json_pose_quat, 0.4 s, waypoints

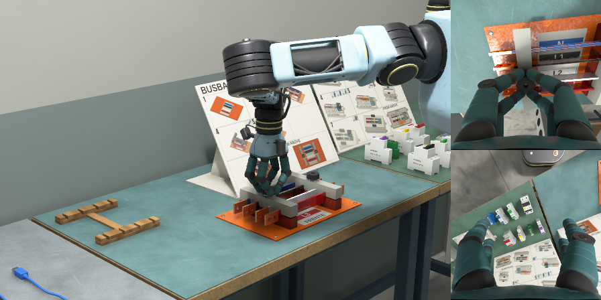R 519 -178 1139, 0 0 -100, 0 100 0, 112, tips 19 -66 131, 19 66 131, -19 66 131, -19 -66 131. L 346 367 929, 0 0 -100, 31 -95 0, 2, tips 19 8 130, 19 -10 130, -19 -8 130, -19 8 130. Base. Camera -1103 994 1511, 90 -32 -30, -34 -94 0
{"right": {"position": [0.519, -0.178, 1.139], "rotation": [0.001, 0.000, -1.000, 0.001], "gripper": 0.112, "thumb": [0.019, -0.066, 0.131], "index": [0.019, 0.066, 0.131], "middle": [-0.019, 0.066, 0.131], "ring": [-0.019, -0.066, 0.131]}, "left": {"position": [0.346, 0.367, 0.929], "rotation": [0.001, 0.987, 0.158, -0.001], "gripper": 0.002, "thumb": [0.019, 0.008, 0.130], "index": [0.019, -0.010, 0.130], "middle": [-0.019, -0.008, 0.130], "ring": [-0.019, 0.008, 0.130]}, "base": [0.000, 0.000, 0.000]}

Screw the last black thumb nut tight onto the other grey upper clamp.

{"right": {"rotation": [0.000, 0.000, -1.000, 0.000]}, "left": {"position": [0.346, 0.367, 0.930], "rotation": [0.001, 0.929, -0.369, -0.001], "gripper": 0.000, "thumb": [0.019, 0.006, 0.129], "index": [0.019, -0.005, 0.129], "middle": [-0.019, -0.005, 0.129], "ring": [-0.019, 0.005, 0.129]}}
